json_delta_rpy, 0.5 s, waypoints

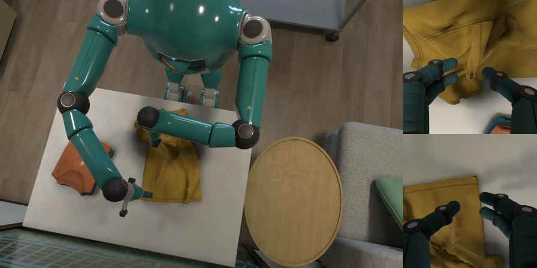R 638 -79 80, 2 11 -99, 0 -99 -11, 26, tips 0 -22 145, 12 21 147, -12 21 146. L 401 -50 82, 0 1 -100, 100 -3 0, 33, tips 0 26 146, 12 -25 147, -12 -24 147. Base. Camera 605 156 1179, -20 -4 -98, -17 99 -1

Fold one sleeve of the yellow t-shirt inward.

{"right": {"position": {"x": 0.0, "y": -0.1, "z": 0.0}, "thumb": {"thumb_x": 0.0, "thumb_y": -0.3, "thumb_z": 0.1}, "index": {"index_x": 0.0, "index_y": -0.6, "index_z": -0.3}, "middle": {"middle_x": 0.0, "middle_y": -0.2, "middle_z": 0.0}}, "left": {"position": {"x": 2.5, "y": -10.8, "z": -26.3}, "rotation": {"roll": 0.0, "pitch": 0.0, "yaw": -0.1}, "thumb": {"thumb_x": 0.0, "thumb_y": 0.1, "thumb_z": 0.0}, "index": {"index_x": 0.0, "index_y": 0.1, "index_z": -0.1}, "middle": {"middle_x": 0.0, "middle_y": 0.4, "middle_z": -0.1}}, "base": {"forward": 0.0, "left": 0.3, "turn_left": 0.0}}
